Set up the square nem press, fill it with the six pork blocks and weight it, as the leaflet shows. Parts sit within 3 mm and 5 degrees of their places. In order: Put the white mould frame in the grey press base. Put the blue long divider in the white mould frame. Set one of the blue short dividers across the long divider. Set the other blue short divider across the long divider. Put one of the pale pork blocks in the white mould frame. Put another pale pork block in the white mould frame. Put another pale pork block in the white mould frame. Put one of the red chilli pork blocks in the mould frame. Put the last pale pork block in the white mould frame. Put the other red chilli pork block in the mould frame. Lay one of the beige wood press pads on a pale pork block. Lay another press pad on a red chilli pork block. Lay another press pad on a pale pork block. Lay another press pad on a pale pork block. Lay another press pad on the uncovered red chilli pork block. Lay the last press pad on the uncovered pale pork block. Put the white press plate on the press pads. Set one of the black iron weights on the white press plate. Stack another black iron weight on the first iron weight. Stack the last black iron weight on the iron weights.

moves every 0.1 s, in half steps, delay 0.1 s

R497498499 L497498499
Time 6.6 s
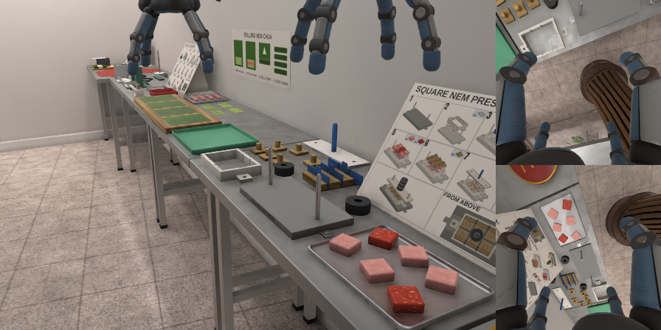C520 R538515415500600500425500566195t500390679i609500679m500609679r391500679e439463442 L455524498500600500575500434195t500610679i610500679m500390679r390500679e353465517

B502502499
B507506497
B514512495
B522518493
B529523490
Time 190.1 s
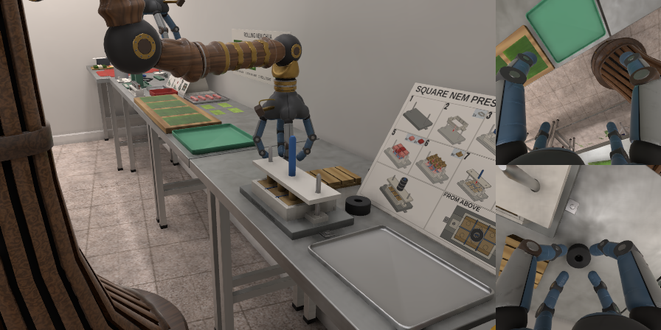C520 R521593530499600499492501600066t500457679i543500678m500542679r457500679e440513465 L418524609500600500564500423195t500610679i610500679m500390679r390500679e318471633

hold
hold
hold
hold
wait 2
R501498497
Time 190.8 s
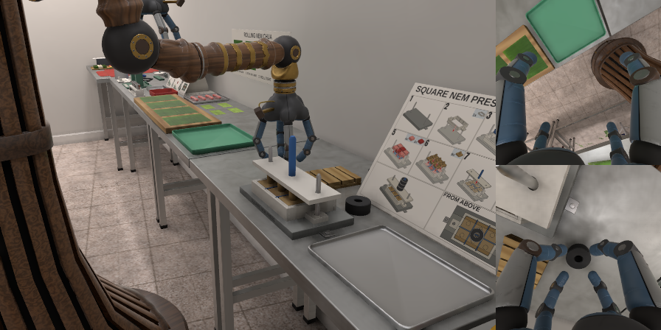C520 R521593530500600500492500600066t500457679i543500678m500542679r457500679e439513465 L417524609500600500564500423195t500610679i610500679m500390679r390500679e318471633

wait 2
R499500498
R499506498
R499518498
R499526498
R499528496
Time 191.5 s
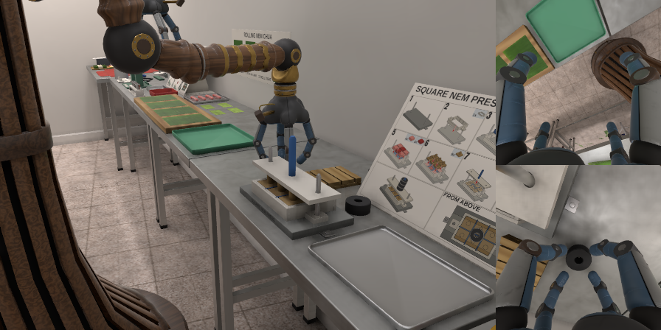C520 R521596530500600500492500600066t500457679i543500678m500542679r457500679e440513465 L417524609500600500564500423195t500610679i610500679m500390679r390500679e318471633

R497522497t500505500i495500500m500495500r505500500
R497512499t500511500i490500500m500489500r511500500
Rt500512500i489500500m500488500r512500500
Rt500510500i489500500m500489500r511500500
Rt500502498i496500498m500495497r504500498
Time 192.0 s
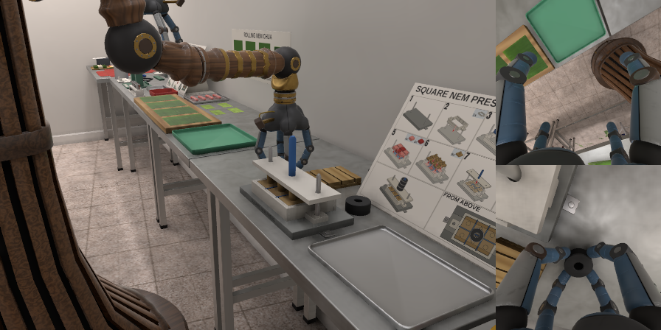C520 R521600530500600500492500600050t500465680i536500679m500535680r465500680e441513465 L417524609500600500564500423195t500610679i610500679m500390679r390500679e318471633

Rt500508494i488500493m500487492r512500493
Rt500514492i480500489m500479488r520500489
Rr520500490
Ri481500491m500481491r519500491
hold
hold
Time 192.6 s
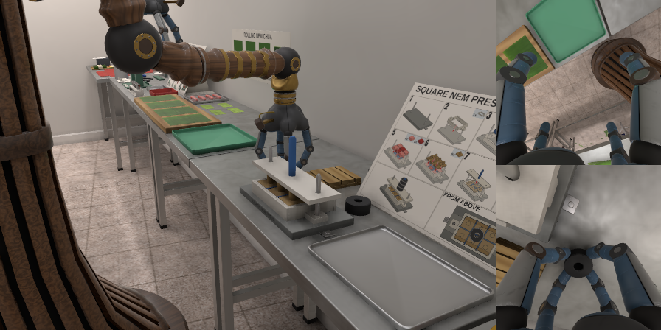C520 R521600530500600500492500600048t500466678i534500678m500534678r466500678e441513465 L418524609500600500564500423195t500610679i610500679m500390679r390500679e318471633

R499494498
hold
hold
hold
R499476496
R499452490
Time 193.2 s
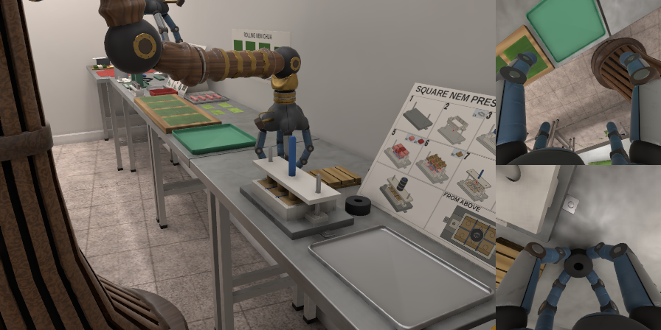C520 R521599530500600500492500600048t500466678i534500678m500534678r466500678e441513465 L418524609500600500564500423195t500610679i610500679m500390679r390500679e318471633

R499434473500504500500
R501422455500506500500
R500416445500506500500
R499416439498506501500
R501418438498506501500
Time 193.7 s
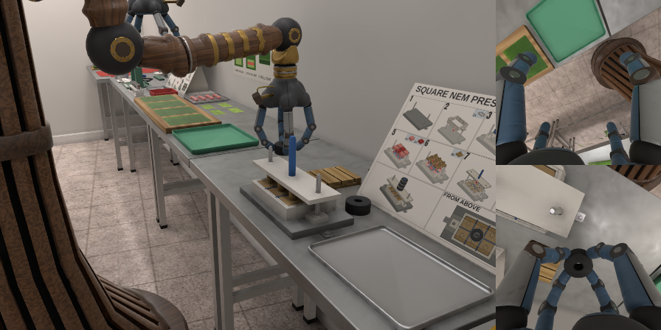C520 R520580521501600501496499600048t500466678i534500678m500534678r466500678e431513467 L417524609500600500564500423195t500610679i610500679m500390679r390500679e318471633

R503418437498506501500e484498508
R501424432499506503500
R502430423499506503500
R500438417498508501500
R500446411498508501500
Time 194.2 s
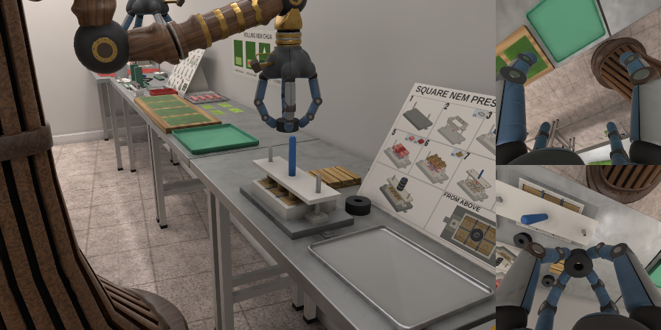C520 R520560502500600501502499600048t500466678i534500678m500534678r466500678e424513469 L418524609500600500564500423195t500610679i610500679m500390679r390500679e318471633

R502458404500508500500
R502470404500510500500
R501480413499508503500
R502490427499506503500
R501508455498504501500
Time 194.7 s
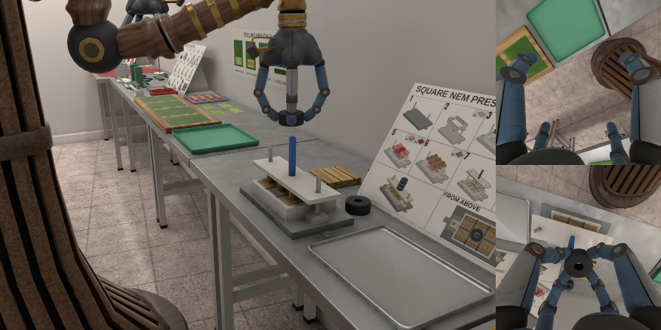C520 R520551478500600501509499600048t500466678i534500678m500534678r466500678e421512470 L417524609500600500564500423195t500610679i610500679m500390679r390500679e318471633

R501520478
R500516494
hold
hold
hold
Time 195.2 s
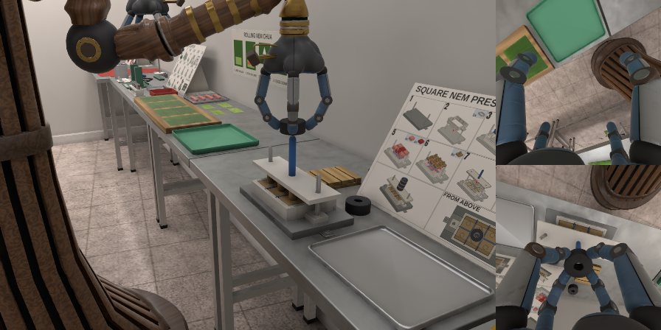C520 R521555474500600500511500599048t500466678i534500678m500534678r466500678e420512470 L418524609500600500564500423195t500610679i610500679m500390679r390500679e318471633

hold
hold
R499498498
R499500498
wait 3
R499512496e499500509
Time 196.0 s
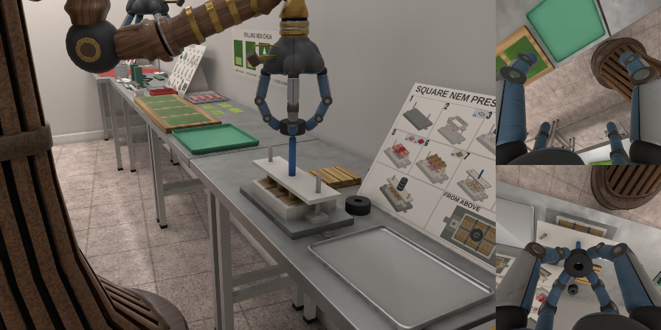C520 R521555474500600500511500599048t500466678i534500678m500534678r466500678e420512470 L418524609500600500564500423195t500610679i610500679m500390679r390500679e318471633

R499528496
R497546499
R500558500498500501500
R499568498
R499572496i481499491m501481491r519499491
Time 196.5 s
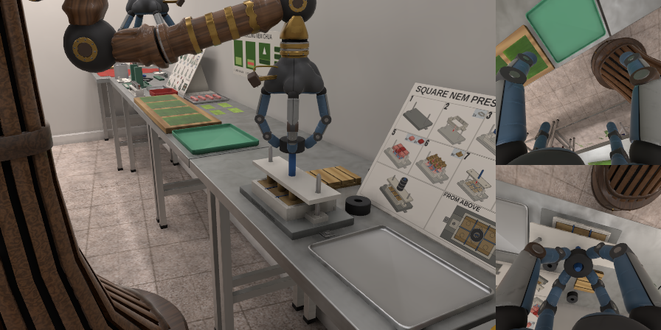C520 R521567474499600499511501599048t500466678i534500678m500534678r466500678e418512471 L417524609500600500564500423195t500610679i610500679m500390679r390500679e318471633

R499560496
R497542499
R497520499
hold
hold
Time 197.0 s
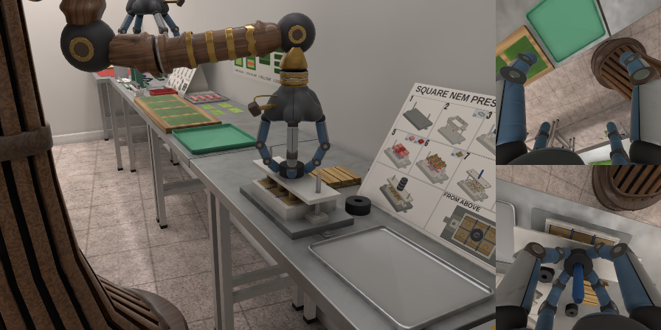C520 R520580474499600499511501599048t500466678i534500678m500534678r466500678e417512472 L418524609500600500564500423195t500610679i610500679m500390679r390500679e318471633

hold
hold
R499502498t500507497i490499496m500490496r510500496
Rt500501500i499500500m500499500r501500500
R499500498t500499500i501500500m500501500r499500500
Rt500498500i501500500m500501500r498500500
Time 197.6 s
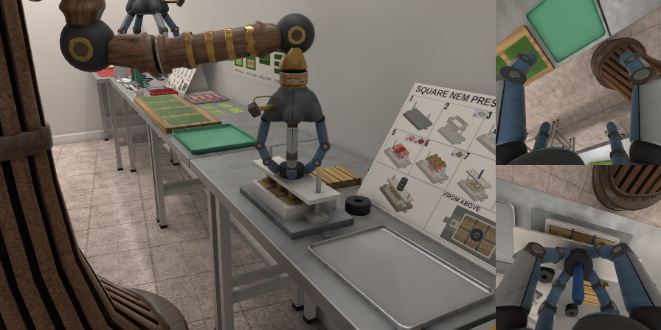C520 R520580474500600499511501599052t500464679i536500678m500536679r465500679e417512472 L417524609500600500564500423195t500610679i610500679m500390679r390500679e318471633

Rt500498499i502500499m500502499r498500499
Rt500498500i502500500m500502500r498500500
Rt500495500i506500500m500506500r494500500
hold
Rt500496500
hold
R499496498
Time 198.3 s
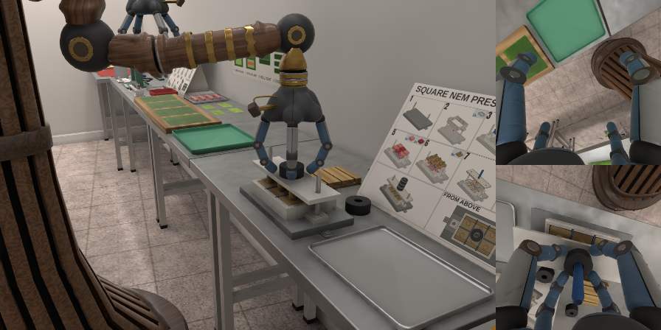C520 R520580474499600499511501599064t500458678i542500678m500542678r458500678e417512472 L417524609500600500564500423195t500610679i610500679m500390679r390500679e318471633

R499478498
R499454498e506500504
R501430497503502501500e511500502
R503412497m500501500
R511404496500504500500
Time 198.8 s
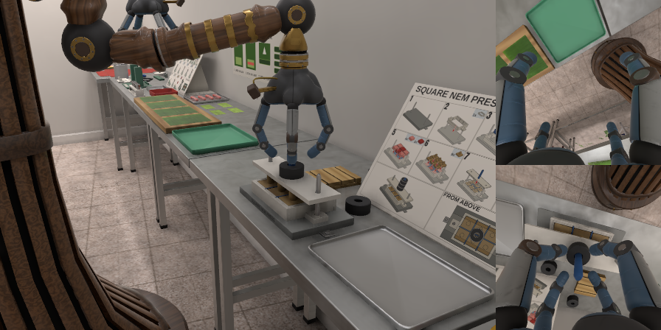C520 R521568474500600500512500599065t500458678i543500678m500542678r458500678e417512472 L417524609500600500564500423195t500610679i610500679m500390679r390500679e318471633

R521406495500506500500
R541434490502514499500
R561470487502522499500
R573516485502522499500
R573552485504518499500
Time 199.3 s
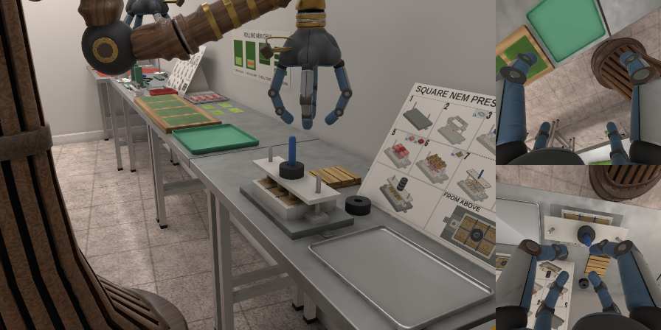C520 R531552473501600500524500597066t500458678i543500678m500543678r458500678e430513466 L417524609500600500564500423195t500610679i610500679m500390679r390500679e318471633

R566574487503514497500
R559582487502512495500
R554588489502512495500
R550590491501514496500
R548588491501514496500
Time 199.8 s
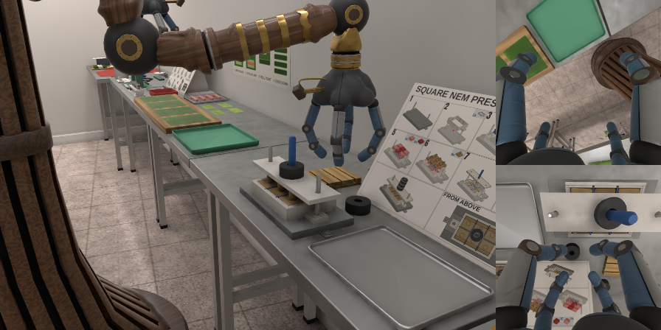C520 R549573469502600501537498593066t500458678i543500678m500543678r458500678e443512459 L418524609500600500564500423195t500610679i610500679m500390679r390500679e318471633

R545584490502512495500
R531570493502508495500
R514552497
R504526499501502497500
hold
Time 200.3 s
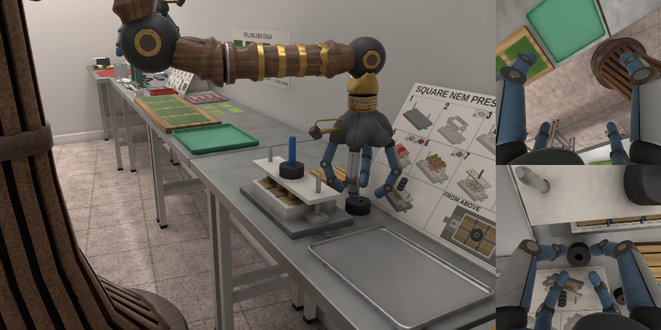C520 R557592468504600502544497590066t500458678i543500678m500543678r458500678e451511455 L418524609500600500564500423195t500610679i610500679m500390679r390500679e318471633

hold
hold
R497514499
R497526499
R497528499
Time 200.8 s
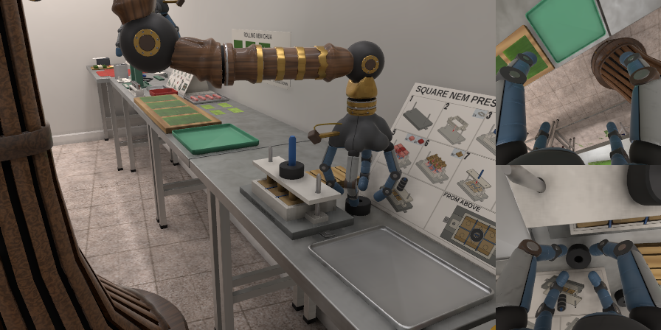C520 R557594468504600502545496589066t500458678i543500678m500543678r458500678e451511455 L418524609500600500564500423195t500610679i610500679m500390679r390500679e318471633

R497522499499500498500t500502500i499500500m500498500r502500500
R499514498t500507500i493500500m500493500r507500500
R497506499t500511500i489500500m500489500r511500500
R499502498t500511500i489500500m500489500r511500500
Rt500503500i496500500m500496500r503500500
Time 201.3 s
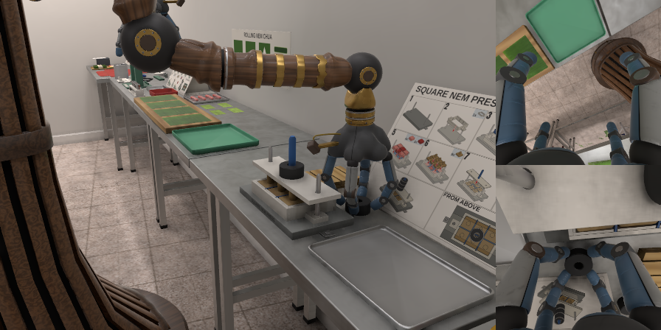C520 R557599468505600502544496589051t500466679i536500679m500537679r464500679e452511455 L418524609500600500564500423195t500610679i610500679m500390679r390500679e318471633

Rt500503498i495500497m499493496r507500496
Rt500508495i486500493m499485492r515500492
Rt500513493i481500490m499479489r521500489
hold
R497494499m499481491r519500491
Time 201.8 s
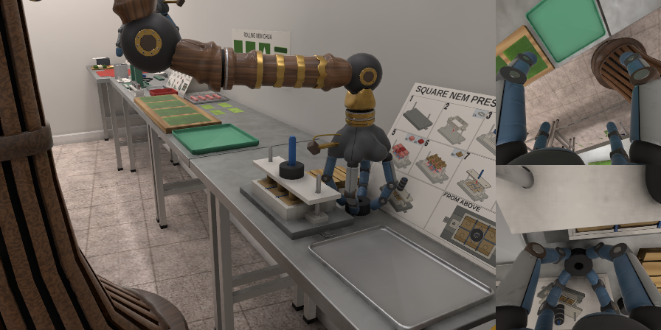C520 R557599468505600502544496589048t500467678i534500678m500535678r466500678e452511455 L418524609500600500564500423195t500610679i610500679m500390679r390500679e318471633

R497476499
R496454499i483501492
R484432502500498500500
R472418504
R462410505500498500500
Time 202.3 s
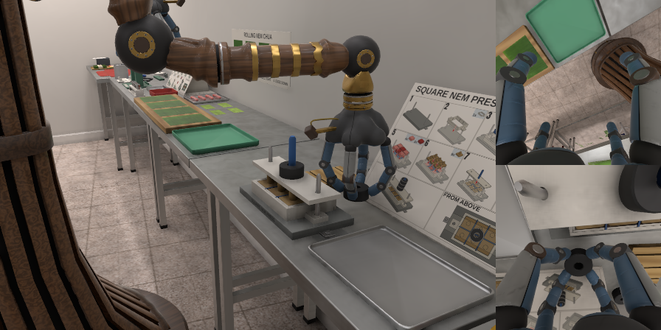C520 R555588468505600502544496590048t500467678i534500678m500535678r466500678e448511456 L418524609500600500564500423195t500610679i610500679m500390679r390500679e318471633

R460408506500496500500
R458408507
R456410507501496502500
R450414507
R439422509501496502500
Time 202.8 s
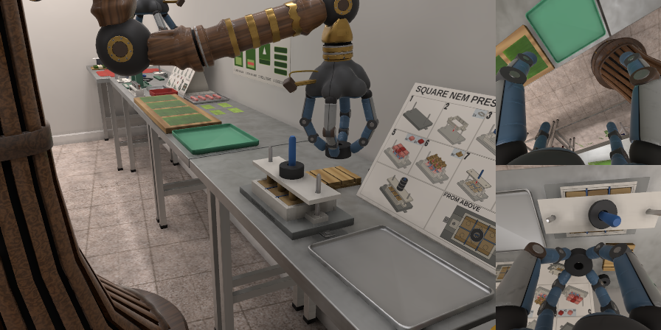C520 R543564470506600502541495591048t500467678i534500678m500535678r466500678e438513461 L418524609500600500564500423195t500610679i610500679m500390679r390500679e318471633

R425436510501496502500e448502533
R417450511501494502500
R419468512501494502500
R432486512498494501500
R460510506
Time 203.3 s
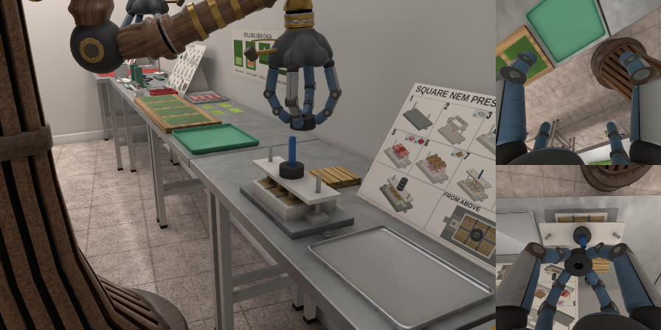C520 R524551473506600503537495593048t500467678i534500678m500535678r466500678e422513470 L417524609500600500564500423195t500610679i610500679m500390679r390500679e318471633

R484524502
R497518497501500502500
hold
R499498498
hold
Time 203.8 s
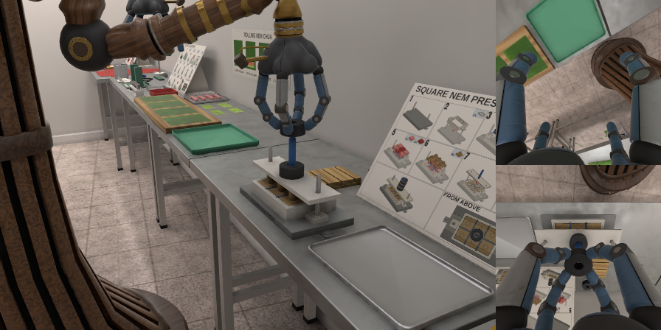C520 R520555474505600503536496593048t500467678i534500678m500535678r466500678e416512473 L418524609500600500564500423195t500610679i610500679m500390679r390500679e318471633

hold
hold
R499506496
R499518496
R499528496
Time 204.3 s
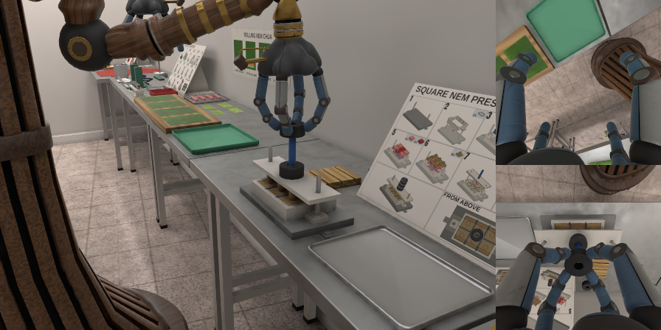C520 R520556474505600503536496593048t500467678i534500678m500535678r466500678e416512473 L417524609500600500564500423195t500610679i610500679m500390679r390500679e318471633

R499536496
R497548499
R499556498i483499492r519502491e491496510
R499548498
R499532498
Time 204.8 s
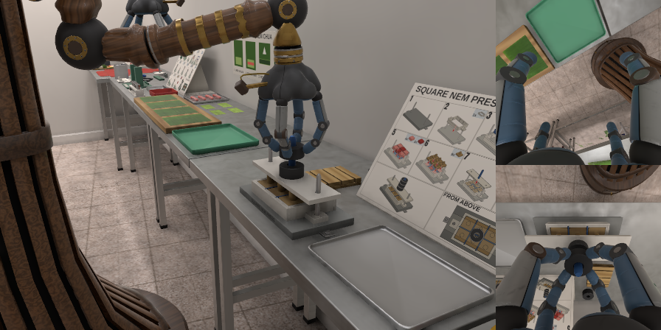C520 R520569474505600503536496593048t500467678i534499678m500535678r466500678e413511475 L417524609500600500564500423195t500610679i610500679m500390679r390500679e318471633

R499514498
hold
hold
R499500496t500509496i487500494m499486494r514501494
R499504498t500503498i495500498m500495498r505500498
R499502498t500499500i501500500m500501500r499500500
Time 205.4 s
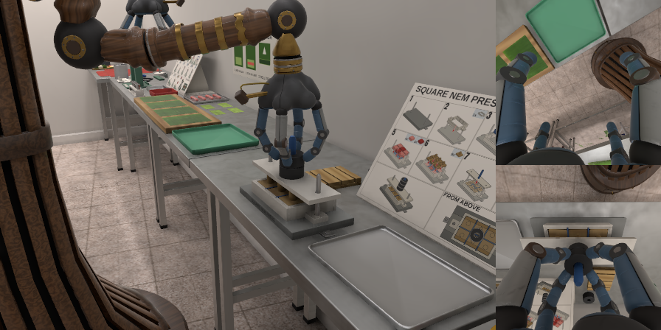C520 R520573474505600503536496593049t500467678i534499678m501535678r466500678e413511475 L417524609500600500564500423195t500610679i610500679m500390679r390500679e318471633

Rt500499500i501500500m500501500r499500500
Rt500498500i502500500m500502500r499500500
Rt500498500i502500500m500502500r498500500
Rt500494500i505500500m500505500r495500500
Ri506500500r494500500
Rt500495501i505500501
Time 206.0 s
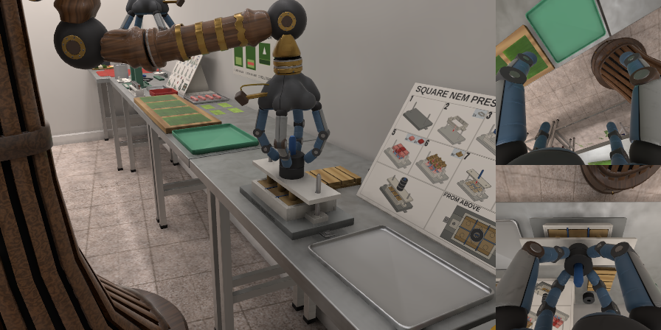C520 R520573474505600503536496593056t500463678i537499678m501539678r462500678e413511475 L418524609500600500564500423195t500610679i610500679m500390679r390500679e318471633

hold
R499496498m499501501
R499476498t500499500i501501500
R499452498
R504426499
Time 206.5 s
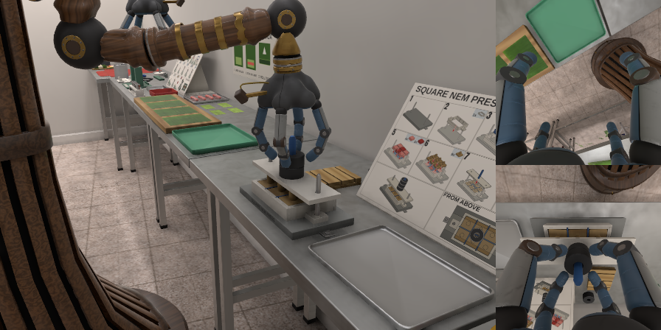C520 R520571474506600503536495593065t500458679i542499679m500543679r457500678e413511475 L417524609500600500564500423195t500610679i610500679m500390679r390500679e318471633

R510410505
R526406518498502501500
R546416533496502501500
R565442547496502501500
R580466557496502501500
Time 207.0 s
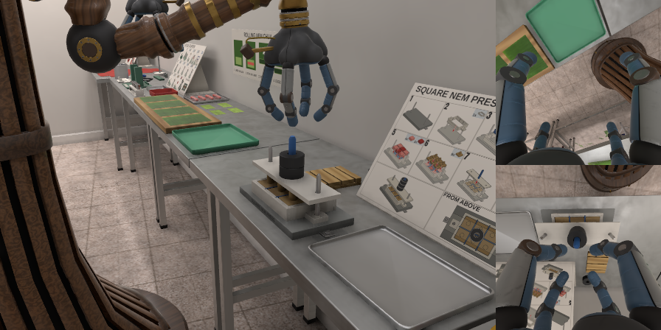C520 R525548478506600501537497593066t500457679i543500678m500543679r457500678e423513469 L417524609500600500564500423195t500610679i610500679m500390679r390500679e318471633

R586484563494502500500
R587494565496502499500
R587498565496504499500e627476463
R587498565497504499500e626468472
R586498563497502497500
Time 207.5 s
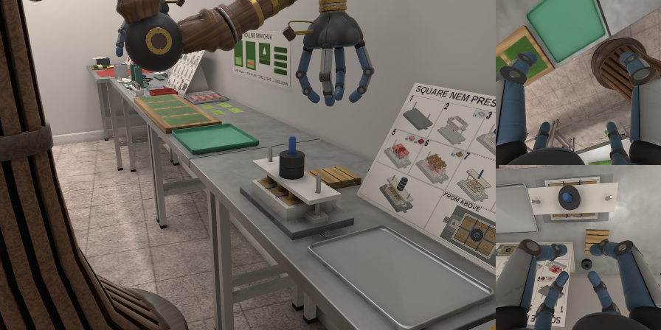C520 R548544495505600494540504591066t500457679i543500678m500543679r457500678e456510457 L418524609500600500564500423195t500610679i610500679m500390679r390500679e318471633

R585500565497502497500
R585510565497502497500
R582524562497504497500
R567550552497502499500
R550574539499502498500
